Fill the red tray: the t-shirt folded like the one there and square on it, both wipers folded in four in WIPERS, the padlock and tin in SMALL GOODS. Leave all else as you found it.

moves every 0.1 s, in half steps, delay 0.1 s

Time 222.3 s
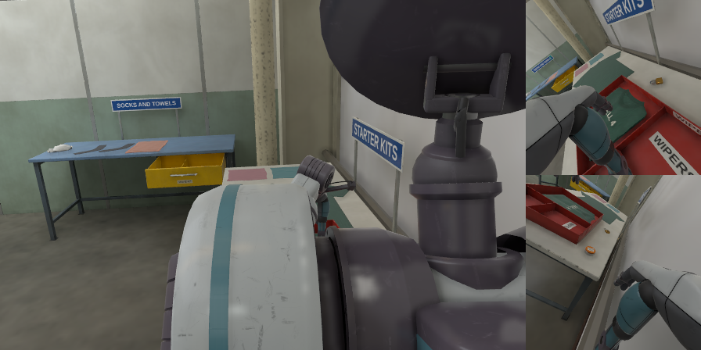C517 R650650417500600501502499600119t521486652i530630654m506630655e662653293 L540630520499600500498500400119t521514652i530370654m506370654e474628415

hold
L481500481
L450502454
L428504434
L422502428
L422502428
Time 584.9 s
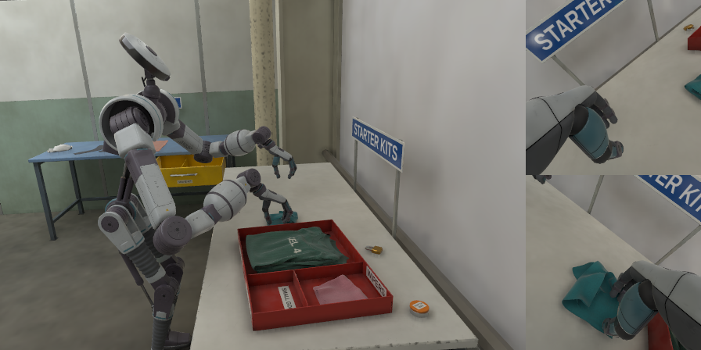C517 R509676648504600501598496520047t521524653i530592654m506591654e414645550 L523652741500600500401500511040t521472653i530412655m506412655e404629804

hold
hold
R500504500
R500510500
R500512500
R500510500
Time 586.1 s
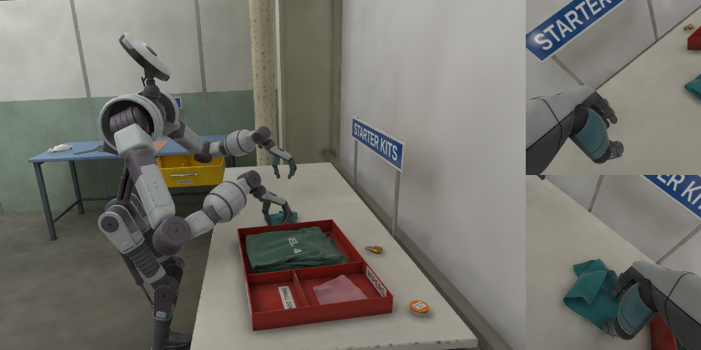C517 R509678648504600501598496520047t521525653i530592654m506591654e414646550 L522652741500600500401500511040t521472653i530412655m506412655e404629804

R500508500500500494500
R500508500500500494500
hold
hold
R502510500500500502500
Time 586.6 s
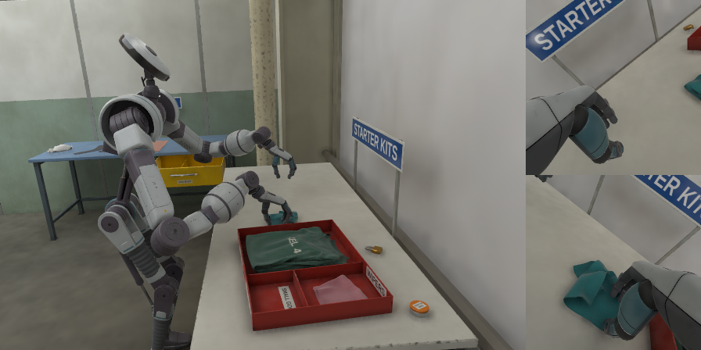C517 R509678648507600501598493520047t521524653i530592654m506591654e412646550 L522652741500600500401500511040t521472653i530412655m506412655e404629804

R502508500500500504500t501501500
hold
Rt501501501
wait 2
R504508500t501501500
R506508500t501503500i500499500m500498500
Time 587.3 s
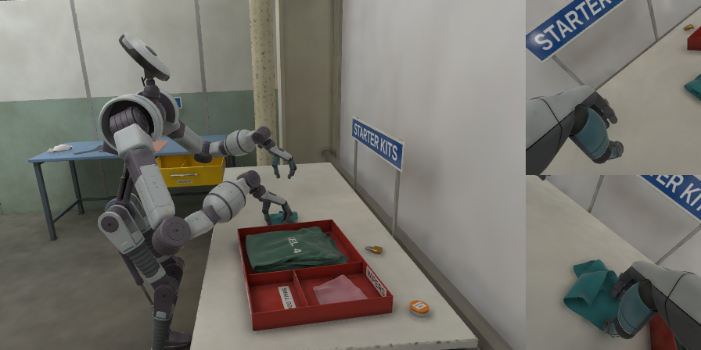C517 R509678648505600501598495520046t521525654i530592654m506591654e413646550 L522652741500600500401500511040t521472653i530412655m506412655e404629804

R506508500t501505499m500499500
R506508500t501513498i499494499m500497499
R508508500t502522496i499488498m500495499
R508506500t503528492i499483496m500491497
R506504502t502523493i500485497m500491498
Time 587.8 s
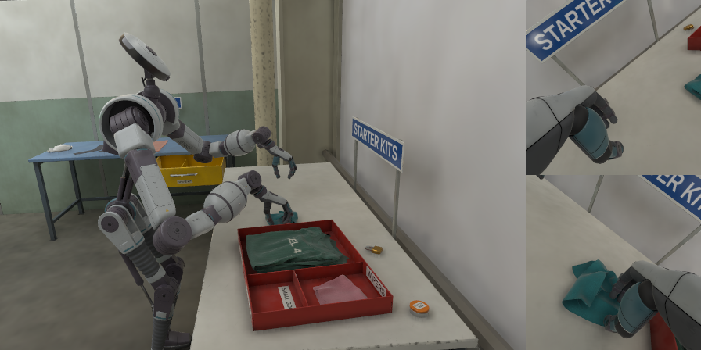C517 R510678648505600501598495520032t522535652i529586654m506588654e414646551 L522652741500600500401500511040t521472653i530412655m506412655e404629804

R506502502t501515495i500489497m500492498
R506500500500500498500i500494499m500494500
R506500500t500506499i500493499m500495500
R504500500t500507498i500492498m500496500
R506500500t500509498i500490498m500495500
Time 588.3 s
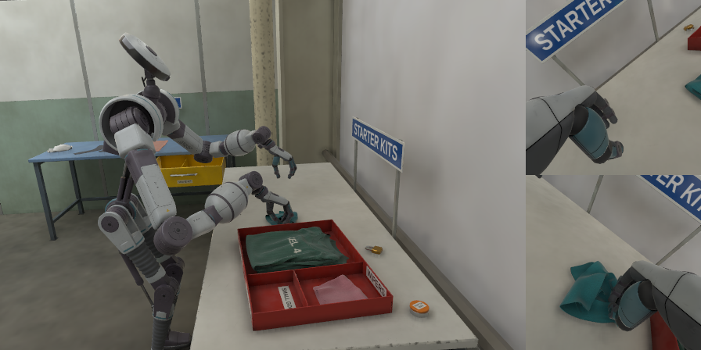C517 R512679649506600501598494520000t524555647i529574652m506576652e414646551 L523652741500600500401500511040t521472653i530412655m506412655e404629804

R506500500i500490497m500495499
R506500502t501509497i500489497
R504502502500500498500t501512496i500487496m500496500
R506502502m500497500
Ri500486495
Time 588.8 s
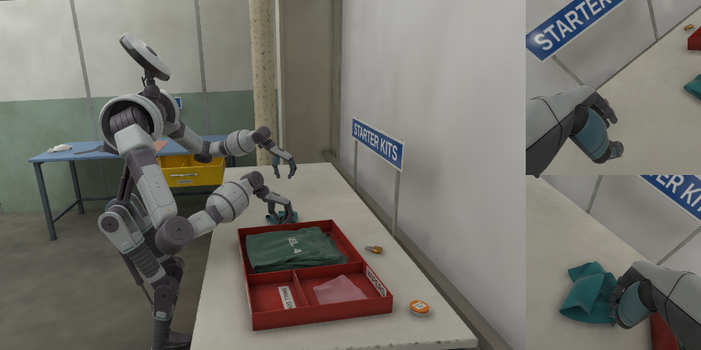C517 R514679649506600501598493520000t524556648i530573653m506570651e415646552 L523652741500600500401500511040t521472653i530412655m506412655e404629804

R506502500t501514495i499485495m500496499
hold
R504502500t501514494
Rt501515494i500483494m501496499
hold
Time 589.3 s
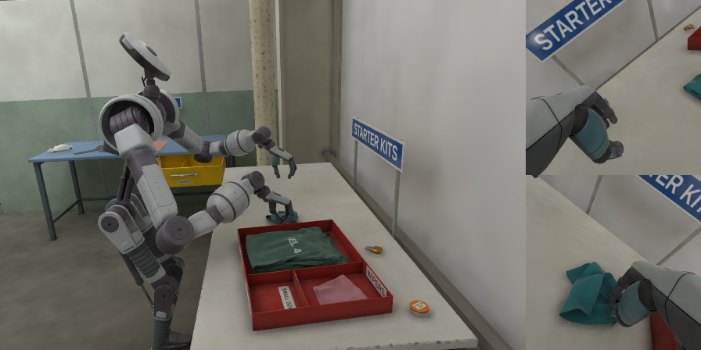C517 R515679649507600501598493520000t523556649i529573654m506568652e416646552 L523652741500600500401500511040t521472653i530412655m506412655e404629804

R500502500
Rt501516493m500495498
Ri499483494
hold
Rt501517493
hold
Ri500483493
Ri500482493m500495498
R500502500
R500498500t501518492
R500492502500500502500
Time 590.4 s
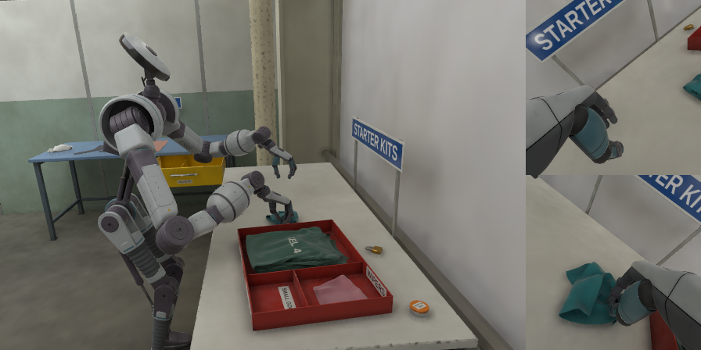C517 R515678649507600501598493520000t523556650i531571654m506567652e416646552 L523652741500600500401500511040t521472653i530412655m506412655e404629804

R502482502e514490497
R502474504500500502500
R500472504
R498474504500500502500
R500474504
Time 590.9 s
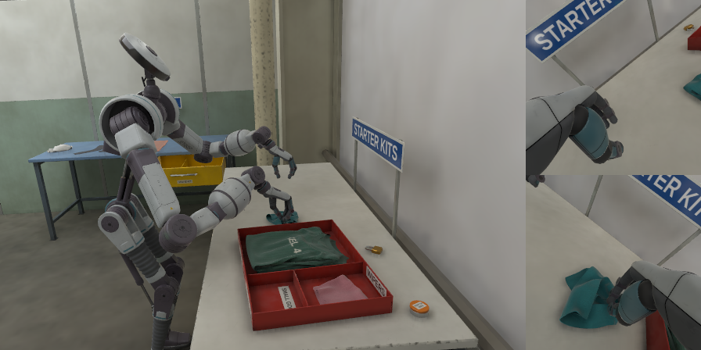C517 R514673650506600501598494520000t523556650i531571654m506566652e419645552 L523652741500600500401500511040t521472653i530412655m506412655e404629804

R500472504
R498472506
R498472506
R496474506
R496476504
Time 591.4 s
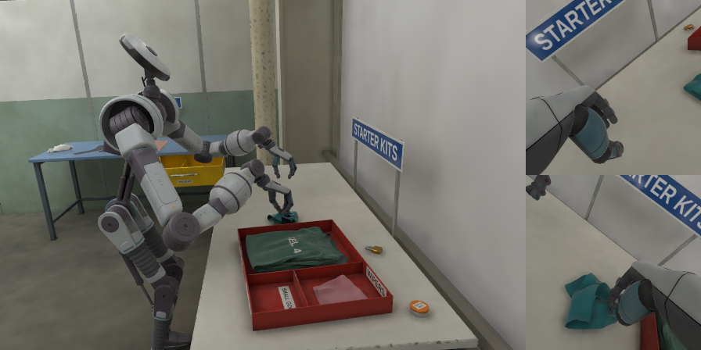C517 R514666651505600501598495520000t523556650i531571654m506566652e421643553 L523652741500600500401500511040t521472653i530412655m506412655e404629804

R498480504
R498486504
R498492502
hold
R500500500
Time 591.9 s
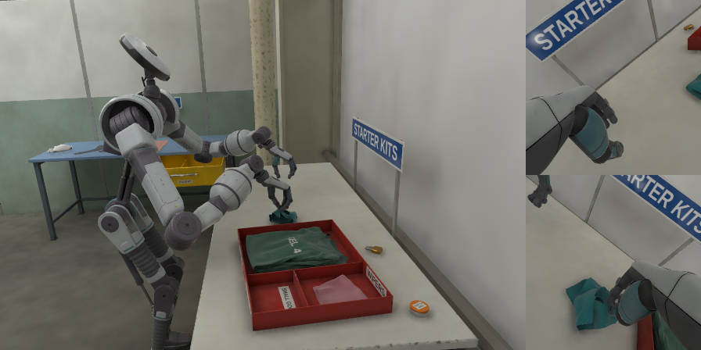C517 R513662652505600501598495520000t523556650i531571654m506566652e423643554 L523652741500600500401500511040t521472653i530412655m506412655e404629804

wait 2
R500492504
R500482508
R500470512500500498500
R499464514
R499460516500500498500
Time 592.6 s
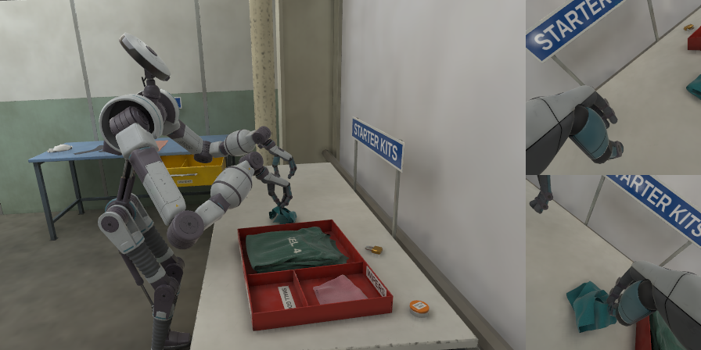C517 R513657654506600501598494520000t523556650i531571654m506566652e425643555 L523652741500600500401500511040t521472653i530412655m506412655e404629804

R499458516500500498500e524490509
R499458514500500498500
R500458512500500498500
R500458512502500496500
R498456510
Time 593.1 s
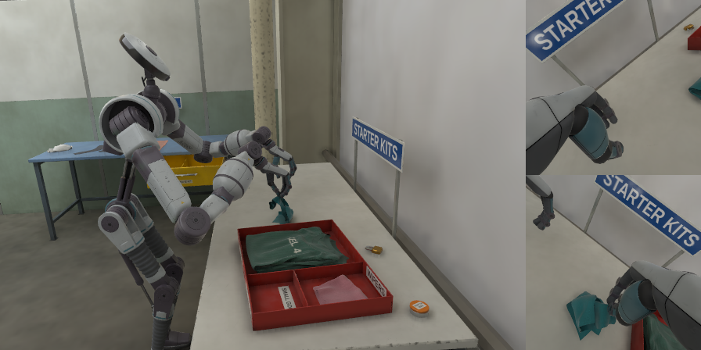C517 R513646657508600502598492520000t523556650i531571654m506566652e431641559 L523652741500600500401500511040t521472653i530412655m506412655e404629804

R500456510500500498500
R500456510500500498500
R500458510500500496500
R500456508500500496500
R500456508
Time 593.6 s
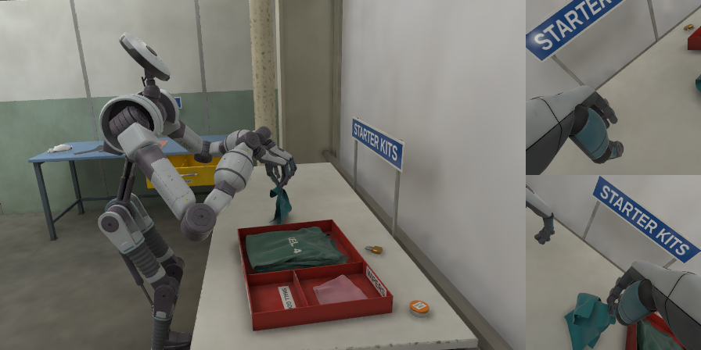C517 R513635660511599502597488520000t523556650i531571654m506566652e436639562 L523652741500600500401500511040t521472653i530412655m506412655e404629804

R500458506500500498500e524484505
R500466506
R500476504500500498500
R500488502
R500494500
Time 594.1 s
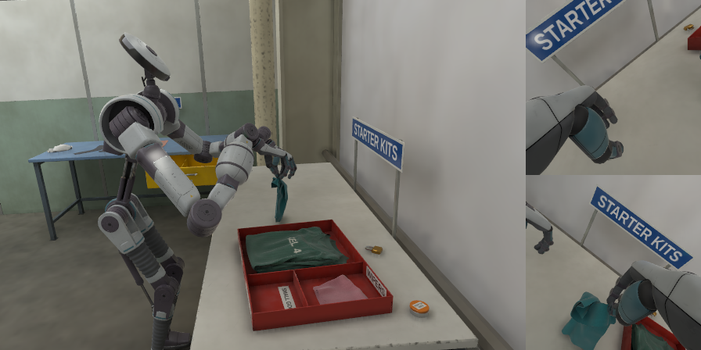C517 R513626661513599502597487520000t523556650i531571654m506566652e441635564 L523652741500600500401500511040t521472653i530412655m506412655e404629804

hold
hold
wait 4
R510492500
R520480503502500498500
R534468505
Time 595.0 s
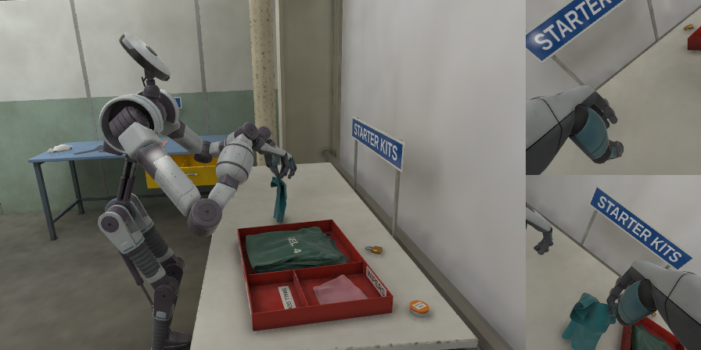C517 R514625661513599502597486520000t523556650i531571654m506566652e442635564 L523652741500600500401500511040t521472653i530412655m506412655e404629804

R544464506500500496500
R554466506500500496500
R558474506500500496500
R562486507
R564494505
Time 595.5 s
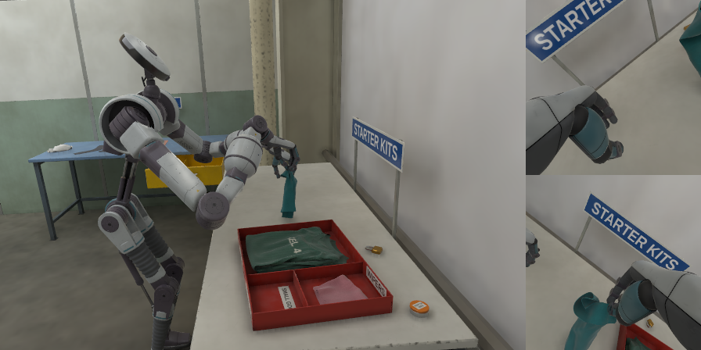C517 R526617663516599503597484520000t523556650i531571654m506566652e449630569 L523652741500600500401500511040t521472653i530412655m506412655e404629804

R566500505502500498500e520484511
R566502505
R564502503
R564502505
R566502505
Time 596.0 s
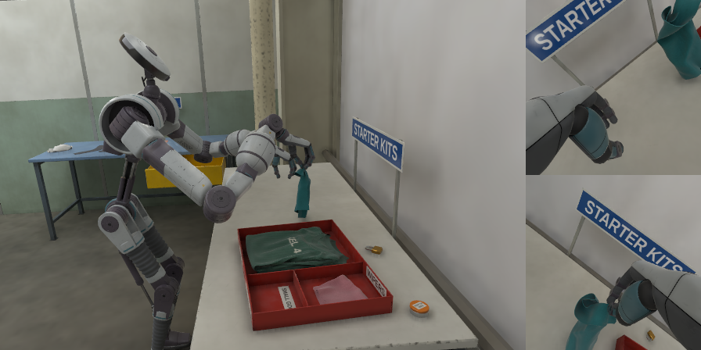C517 R543616664516599503597483520000t523556650i531571654m506566652e455626574 L523652741500600500401500511040t521472653i530412655m506412655e404629804

R562506505
R550516506
R534528509
R510546508
R488558506
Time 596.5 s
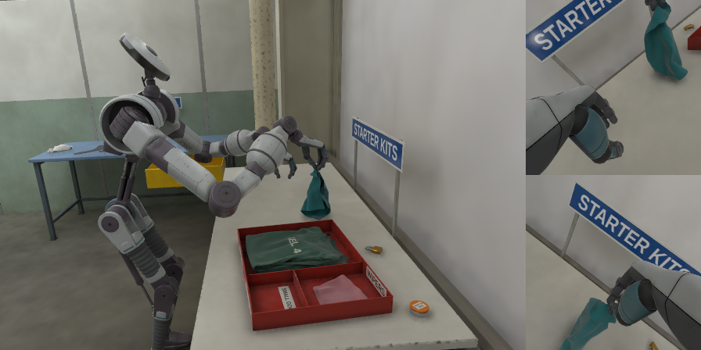C517 R558619666516599503597483519000t523556650i531571654m506566652e459623579 L523652741500600500401500511040t521472653i530412655m506412655e404629804

R474560503e471530485
R466554503
R458546502
R450544502
R446538502
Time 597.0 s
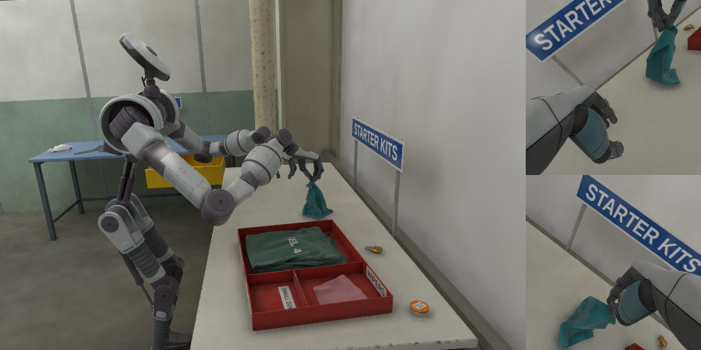C517 R551634667517598504597483519000t523556650i531571654m506566652e452631576 L523652741500600500401500511040t521472653i530412655m506412655e404629804

R444536502
R444534502
R444536502
R446536502e467518481
R446534502
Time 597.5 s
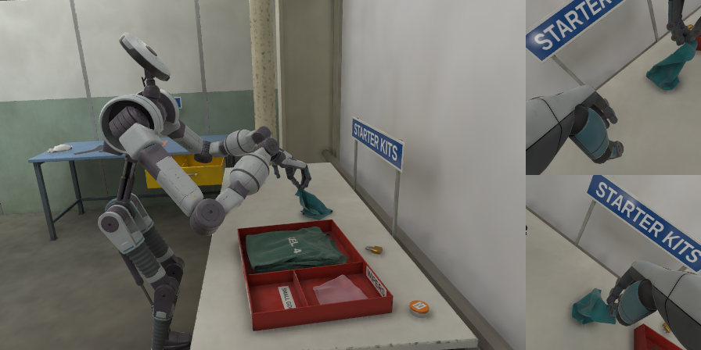C517 R536643668517598504596482519000t523556650i531571654m506566652e442639572 L523652741500600500401500511040t521472653i530412655m506412655e404629804

R444532502
R442534502
R442530500
R442526500
R440526502
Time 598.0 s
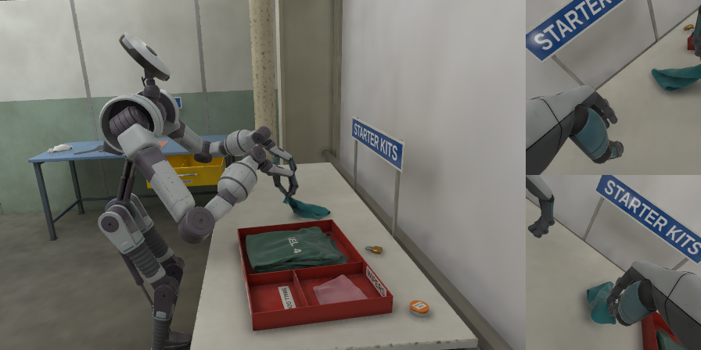C517 R523651668517598504597482519000t523556650i531571654m506566652e432645567 L523652741500600500401500511040t521472653i530412655m506412655e404629804

R440526502e467514485
R438524499e469512483
R440522500498500500500e467512485
R450516500
R464510501
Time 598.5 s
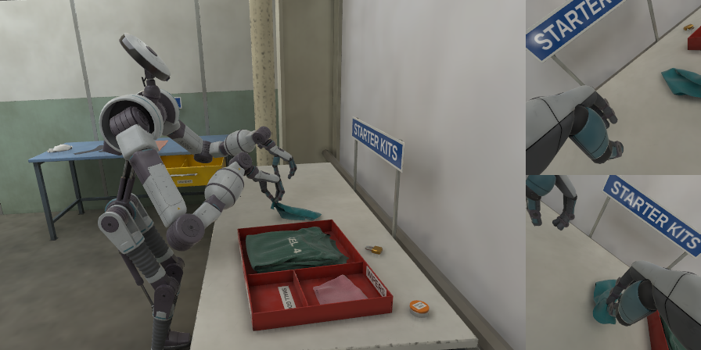C517 R505659668517598504596482519000t523556650i531571654m506566652e422649563 L523652741500600500401500511040t521472653i530412655m506412655e404629804

R482508499
hold
R502500500500500502500
hold
hold
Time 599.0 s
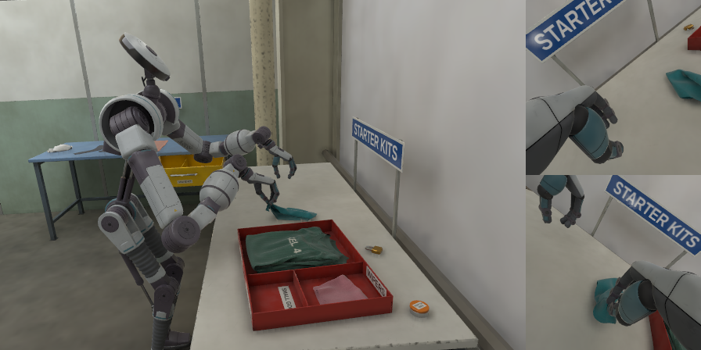C517 R500660668517598503597483520000t523556650i531571654m506566652e419650562 L523652741500600500401500511040t521472653i530412655m506412655e404629804

R494506496500498500500
R490514492500496502500
R489522486500494504500
R489526480498492506500
R489528476498492506500
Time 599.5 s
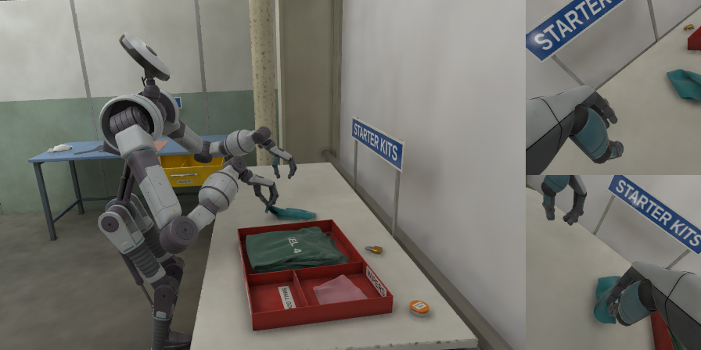C517 R498663666515599504596484522000t523556650i531571654m506566652e417650559 L523652741500600500401500511040t521472653i530412655m506412655e404629804

R491526472500494506500
R491524470500494506500
R493522468498494506500
R497520468498494506500e491480464
R499520466500494506500e492478462
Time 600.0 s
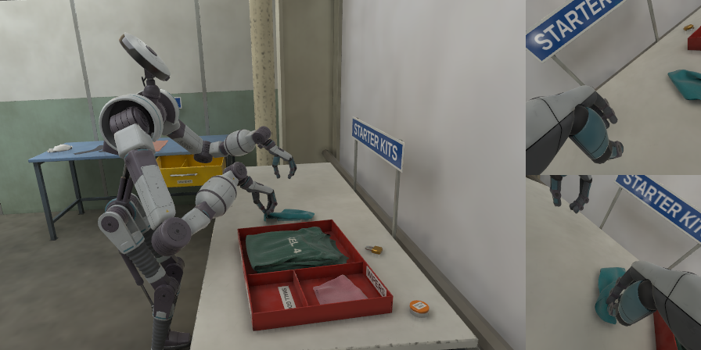C517 R496669659510599503595490528000t523556650i531571654m506566652e412647551 L523652741500600500401500511040t521472653i530412655m506412655e404629804

R501518464500494504500e490478462
R499518464500494504500
R501516464498494504500
R501518466498496504500
R503516472500498504500
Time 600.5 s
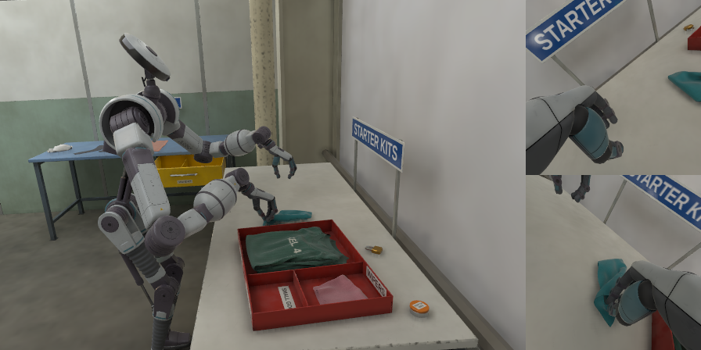C517 R496674650506600502594494533000t523556650i531571654m506566652e410641541 L523652741500600500401500511040t521472653i530412655m506412655e404629804

R503514482500498504500
R502506490
hold
R500500500
hold
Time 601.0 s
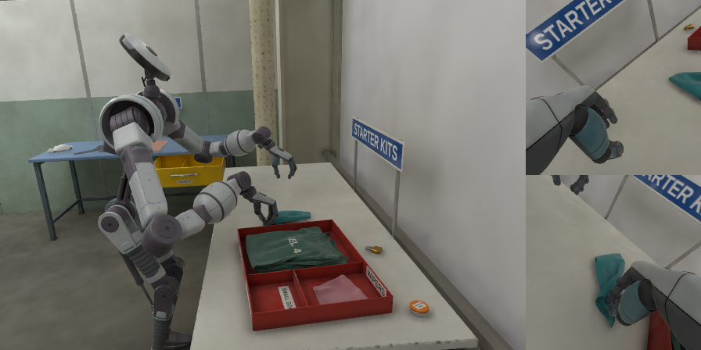C517 R496677645503600501593496535000t523556650i531571654m506566652e408639538 L523652741500600500401500511040t521472653i530412655m506412655e404629804

R502498502
R504488506500502500500
R508472510500504498500
R515454517500506496500
R521440523502506496500
R525434525502506496500
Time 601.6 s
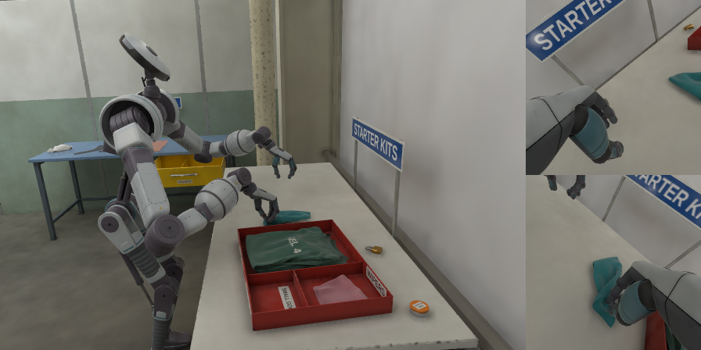C517 R498672647505600502594495533000t523556650i531571654m506566652e411640540 L523652741500600500401500511040t521472653i530412655m506412655e404629804

R525436523500506494500e543496528
R529438523500506494500e545494528
R531438523502506496500
R533440523502504496500
R535440525500504496500
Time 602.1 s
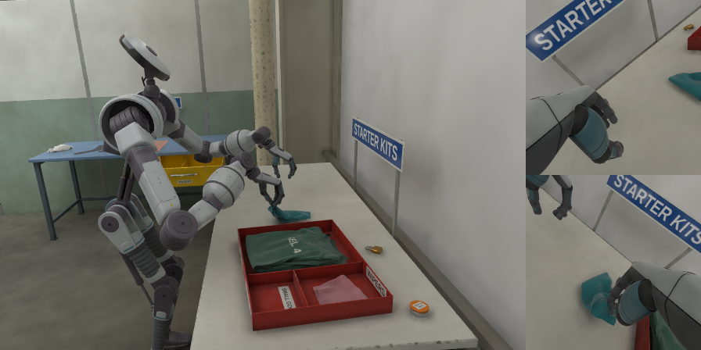C517 R504656653509600502596491528000t523556650i531571654m506566652e422639548 L523652741500600500401500511040t521472653i530412655m506412655e404629804

R539442524500504496500
R541444524500504494500
R541444522
R541442520502504496500
R541442518502504494500e547478526
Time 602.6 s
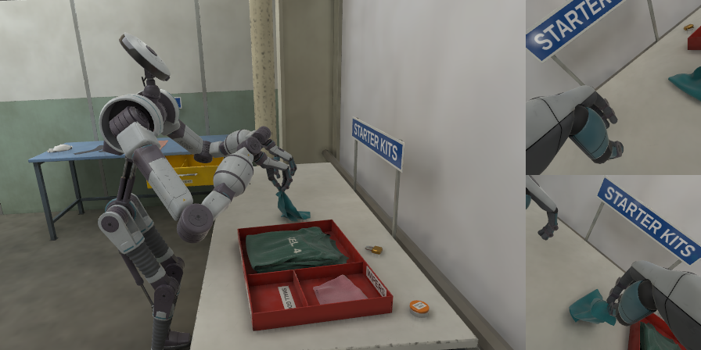C517 R516639660513599503596487524000t523556650i531571654m506566652e435637558 L523652741500600500401500511040t521472653i530412655m506412655e404629804

R539444516500504494500
R540440512500502494500
R540438508502502494500
R538438508
R536438505500502496500
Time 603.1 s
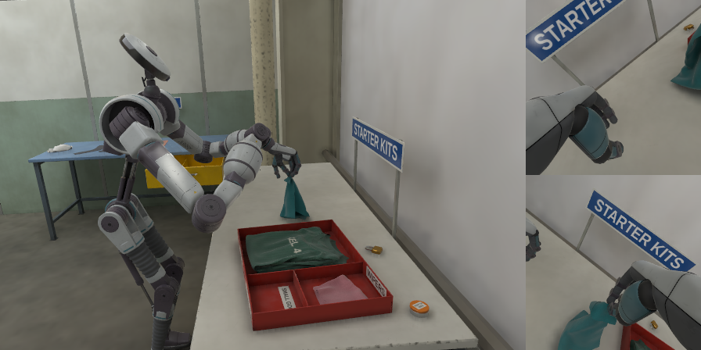C517 R527623663518598504596482521000t523556650i531571654m506566652e447631565 L523652741500600500401500511040t521472653i530412655m506412655e404629804

R538438506500502494500
R538438506502502494500
R536438503502500494500e533464513
R536436503500500494500
R536436501
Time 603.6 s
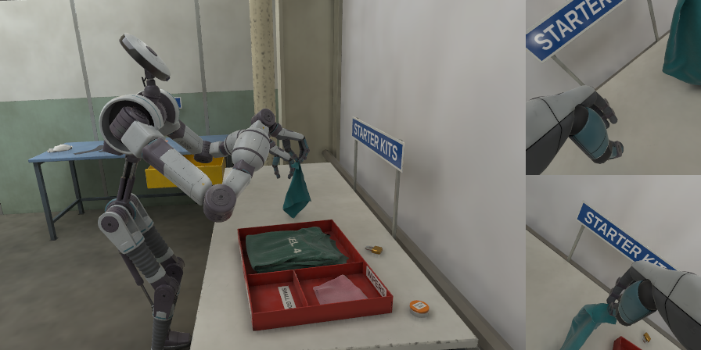C517 R537607665522598505595478520000t523556650i531571654m506566652e456623571 L523652741500600500401500511040t521472653i530412655m506412655e404629804

R534440501502502496500
R528450501502502494500
R520464501
R510480500
hold
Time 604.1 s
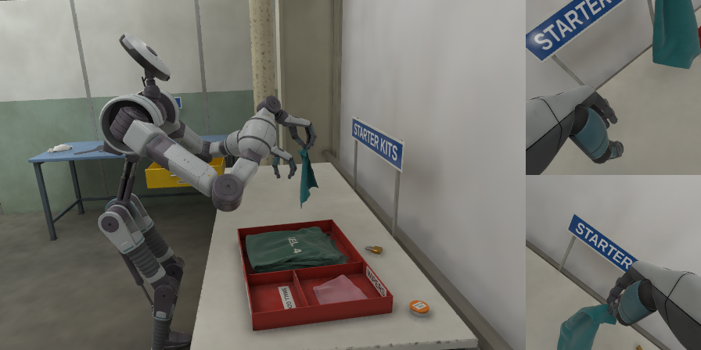C517 R545593665525597505595474519000t523556650i531571654m506566652e464615574 L523652741500600500401500511040t521472653i530412655m506412655e404629804

hold
hold
hold
hold
hold
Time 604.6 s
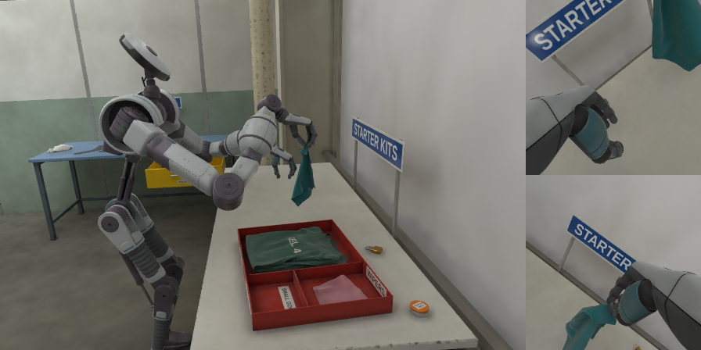C517 R545592665525597505595474519000t523556650i531571654m506566652e464614575 L523652741500600500401500511040t521472653i530412655m506412655e404629804

hold
hold
hold
hold
hold
